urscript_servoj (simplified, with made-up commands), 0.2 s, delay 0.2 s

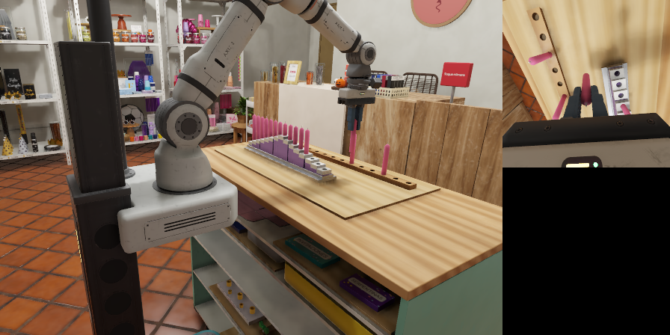R joints 4 30 92 0 58 -86, 627 -43 187, 0 0 -100, -99 14 0, 15. Torso joints 536. Base. Camera -245 -820 409, 50 81 -31, 85 -52 1
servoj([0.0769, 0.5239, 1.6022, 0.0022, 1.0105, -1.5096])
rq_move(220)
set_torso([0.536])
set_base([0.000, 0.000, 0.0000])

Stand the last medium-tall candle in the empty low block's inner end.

servoj([-0.0651, 0.3759, 1.8360, 0.0056, 0.9321, -1.2894])
rq_move(234)
set_base([0.000, 0.000, -0.0001])
